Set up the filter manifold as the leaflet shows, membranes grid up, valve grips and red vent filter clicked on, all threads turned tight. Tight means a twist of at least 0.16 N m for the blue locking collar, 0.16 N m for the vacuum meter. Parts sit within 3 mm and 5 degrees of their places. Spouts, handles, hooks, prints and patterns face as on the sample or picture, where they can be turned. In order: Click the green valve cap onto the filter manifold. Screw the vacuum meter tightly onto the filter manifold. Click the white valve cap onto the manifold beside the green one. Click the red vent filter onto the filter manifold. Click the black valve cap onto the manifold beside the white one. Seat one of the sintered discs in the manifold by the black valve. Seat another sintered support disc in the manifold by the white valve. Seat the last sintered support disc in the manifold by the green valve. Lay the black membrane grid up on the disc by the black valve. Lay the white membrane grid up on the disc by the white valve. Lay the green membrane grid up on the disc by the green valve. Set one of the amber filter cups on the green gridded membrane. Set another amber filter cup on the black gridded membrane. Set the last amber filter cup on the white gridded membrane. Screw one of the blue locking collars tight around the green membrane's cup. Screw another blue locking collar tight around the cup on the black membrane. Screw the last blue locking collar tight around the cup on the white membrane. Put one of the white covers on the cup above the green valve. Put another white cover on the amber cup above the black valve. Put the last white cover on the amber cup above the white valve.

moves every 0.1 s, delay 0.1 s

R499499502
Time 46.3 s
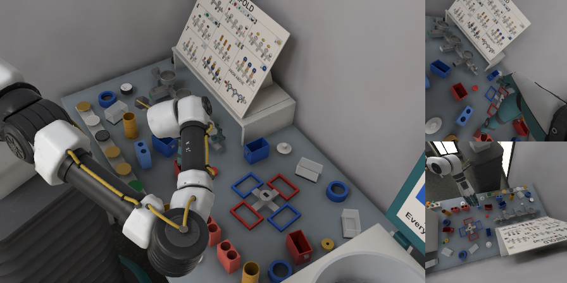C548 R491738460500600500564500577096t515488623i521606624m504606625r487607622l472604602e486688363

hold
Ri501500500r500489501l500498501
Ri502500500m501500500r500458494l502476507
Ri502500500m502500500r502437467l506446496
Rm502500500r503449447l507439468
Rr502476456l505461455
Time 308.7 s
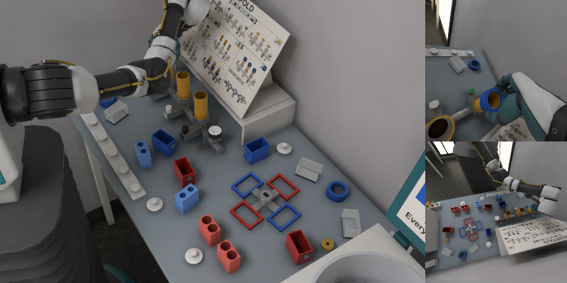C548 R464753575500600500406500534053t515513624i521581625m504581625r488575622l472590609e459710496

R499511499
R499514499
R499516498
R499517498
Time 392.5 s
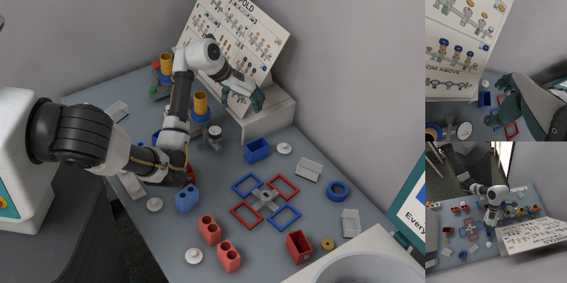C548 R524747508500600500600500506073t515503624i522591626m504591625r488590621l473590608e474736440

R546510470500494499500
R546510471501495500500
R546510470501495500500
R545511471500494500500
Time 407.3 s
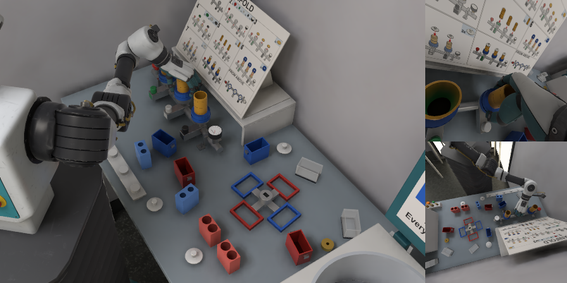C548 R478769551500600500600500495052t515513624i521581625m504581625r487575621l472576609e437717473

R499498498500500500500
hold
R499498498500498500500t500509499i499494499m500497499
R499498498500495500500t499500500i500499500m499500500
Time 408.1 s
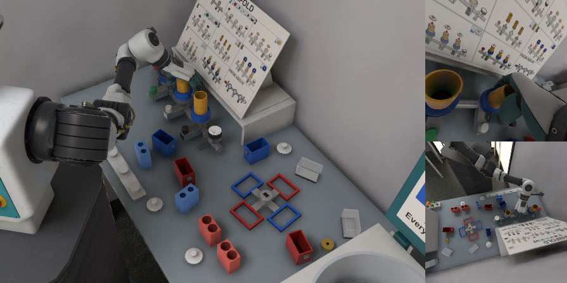C548 R478769551500600499598500519059t516510624i521584625m504583625r487578621l472580609e437722469

R499498500501449500500t500498500i500501500
R499499500500448500500i500499500l500502500
R499498499500448500500t500501500
R499498499501447500500
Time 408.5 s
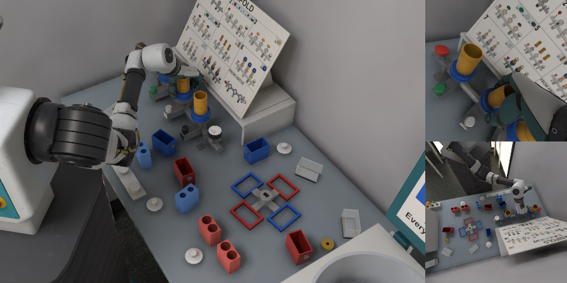C548 R478769551500600499560501580064t515507624i521586625m504586625r487586621l472589609e440733457

R499498499501446501500
R499498500500444501500
R499497500500442501500
R499497500500445501500
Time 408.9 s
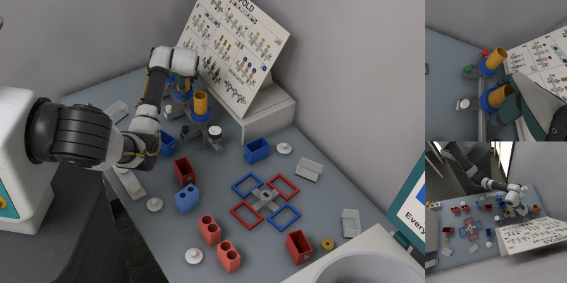C548 R478769551501600499486501599063t515508624i521586625m504586625r487586621l472589609e453734454

R499497499500449501500
R498497499500453501500
R499497499500463501500
R499497499500474501500
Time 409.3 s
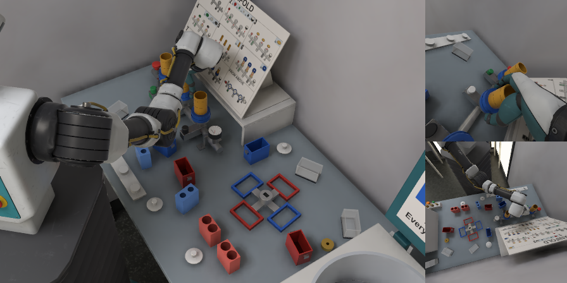C548 R478769551501600500425501566063t515508624i521586625m504586625r487586621l472589609e465722464

R499498498500486500500
R499497498500495500500
R499498498
hold
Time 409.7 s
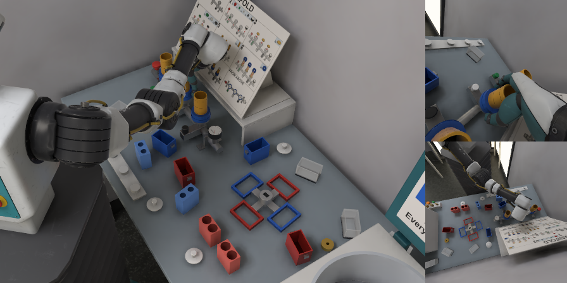C548 R478769551500600500414500551063t515508624i521586625m504586625r487586621l472589609e466714470

Rt500505500i500495500m500495500r501495500l500496500
R499498499500501500500
R498498499500502500500t500505500i500495500m500495500r500495500l500496500
R499498499500506500500t500499500i500501500m500495500r500495500l500496500
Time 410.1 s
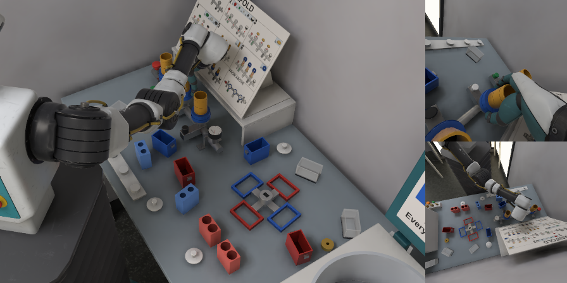C548 R478769551500600500415500552056t515511624i521583625m504582625r488582621l472585609e467713471

R499498499500511500500t500499500i500501500m500499500r500495500l500496500
R499499498500524499500t500507500i500497500l500496500
R499499498500536499500t501515499i500492500m500497500
R498499498500544500500t501520497i500489499m500495499
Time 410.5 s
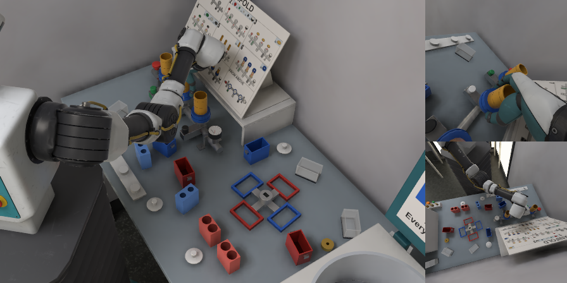C548 R478769551501600499431501572055t515512624i521583625m504582625r488577621l472580609e465720466

R499498499500551500500t502517498m500494499
R498498500500555499500t502518497i499487498m500492498r500498500l500498500
R498498500500557499500
R499498500500555499500m500492499
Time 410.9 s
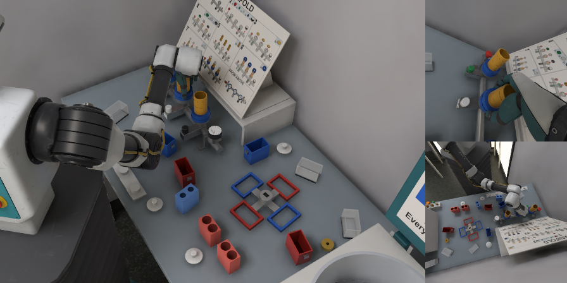C548 R478769551500600499497501600052t515514624i522582625m504581625r488576621l472578609e455734455

R499498499500555499500
R499498499500554499500
R499498499500553499500
R499498499499552499500
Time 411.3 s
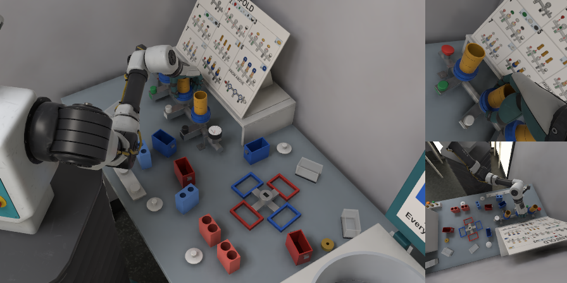C548 R478769551499600500568501573052t516514624i522582625m504581625r488575622l472578609e441734456

R500497499499549499500
R500497499500546499500
R500497499500541499500
R500497499500530499500
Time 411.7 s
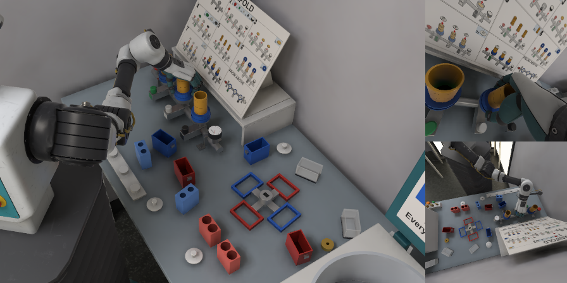C548 R478769551500600499599500513052t516514624i521582625m504580625r488575622l472578609e437724467

R500497499500518499500t499519497i499488499m501494499
R500497498500509499500
hold
hold
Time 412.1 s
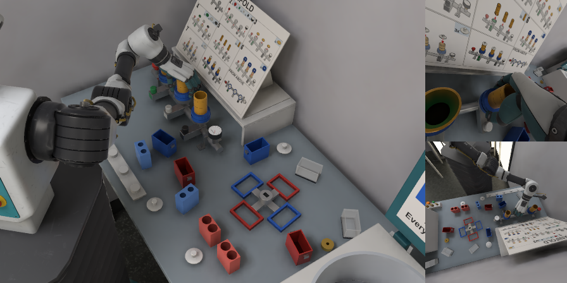C548 R478769551501600499599499489052t515513624i522581625m504580625r488575621l472578609e438715475

R500497498501499500500t500518498i499490499
R500497498501496500500t500509499i499495499m500497499
R499497499500492500500t500499500i500501500m500501500
R499497499500479500500t500498500i500502500m500503500r500503500l500503500
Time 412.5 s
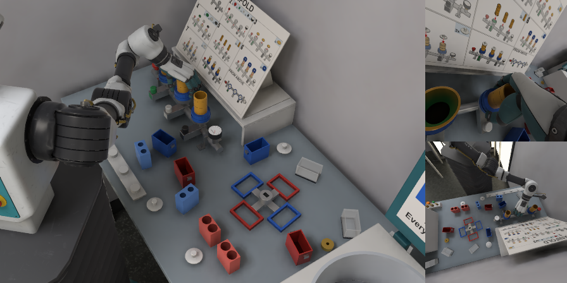C548 R478769551500600500600500492053t516512624i521581625m504580625r488575622l472578609e438716474

R499498499500466500500t499496500i500504500m500505500r500505500l500505500
R499499498500457500500t499495500i500505500m500505500r500511500l500510500
R499499499500453500500t499497500i500503500m500503500
R499498499500451500500
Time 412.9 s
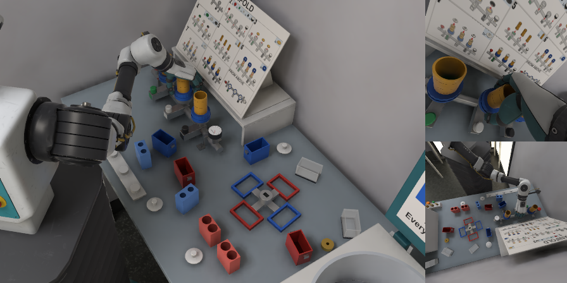C548 R478769551500600499591500541063t515507624i521586625m504586625r488583622l472586610e437727464

R499498500500450501500t500501500
R499498500500451501500
R499498499501451500500
R499498499501450500500
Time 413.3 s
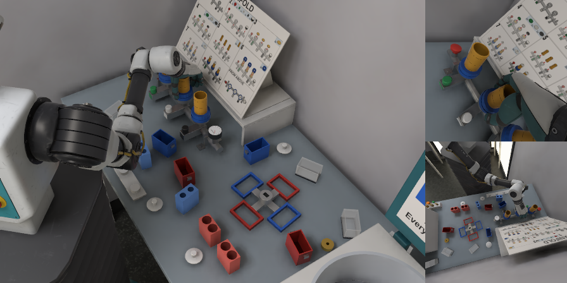C548 R478769551500600499543501590063t515508624i521586625m504586625r488586621l472588609e443735456

R499498499500449501500
R498498499499450501500
R498498499500450501500
R499499499500452501500
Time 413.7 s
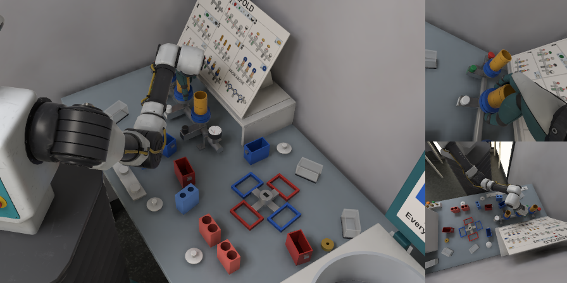C548 R478769551501600499473501596063t515508624i521586625m504586625r488586621l472588609e456733455

R499498499500452501500
R499498499500459501500
R499498499500469501500
R499498499500481500500
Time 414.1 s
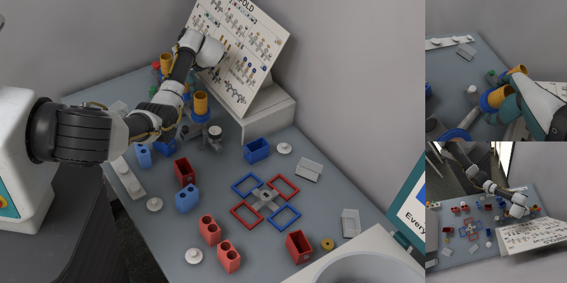C548 R479769551500600500421500562063t515508624i521586625m504586625r488586621l472588609e465720466

R498497499500491500500
R498498498
hold
hold
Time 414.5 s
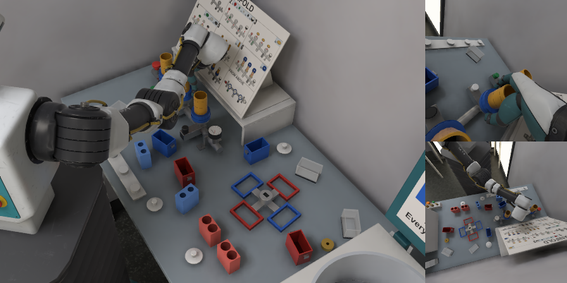C548 R478769551500600500414500551063t515508624i521586625m504586625r488586621l472588609e466713471

R499498499500501500500t500505500i500495500m500495500r500495500l501496500
R499498499500503500500
R499498499500507500500t500505500i500495500m500495500r500495500l500496500
R499498499500512500500t500499500i500499500m500495500r500495500l500497500
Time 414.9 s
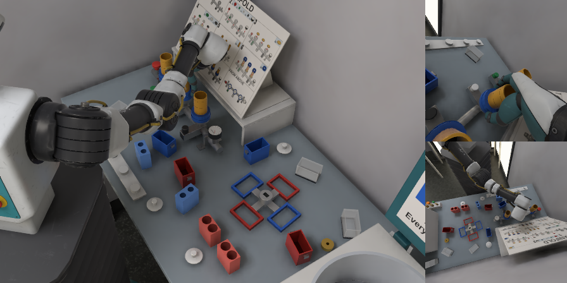C548 R479769551500600500416500554056t515511624i522583625m504582626r488582622l473584610e467714470

R499498498500524499500t500499500m500498500r500495500l500497500
R499499498500537499500t501507500i499496500l500496500
R499499498500545500500t501515499i499492500m500497499
R499499499500551500500t501520497i499490499m500494498
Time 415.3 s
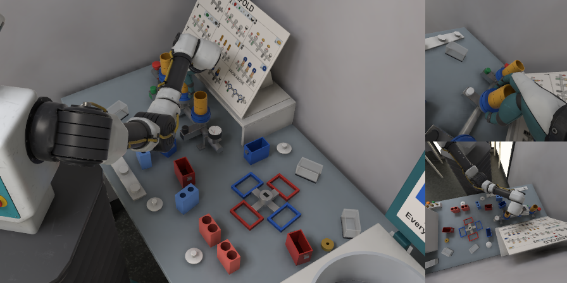C548 R479769551500600499444501583055t515512625i521582625m504582626r488577622l473580610e464725462

R498499499500553499500i500489499
R498499500500554499500i500487499m500492499r500498500l500498500
R499498500500555499500m500491499
R499498500500554499500
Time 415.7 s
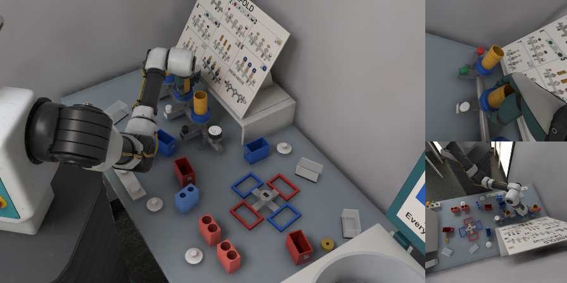C548 R478769551500600500517500599053t515514624i522582625m504581625r488576622l472578610e451735454

R499498499500553499500m500492499
R499498499500553499500
R499498499499553499500
R500498499499549499500
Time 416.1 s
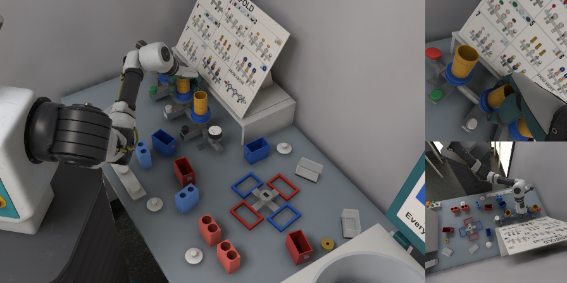C548 R478769551500600500581500559053t515513624i522581626m504581626r488575622l472577610e439733458

R500498499500545499500
R500498499500541499500
R500497499500530500500
R500497498500518500500
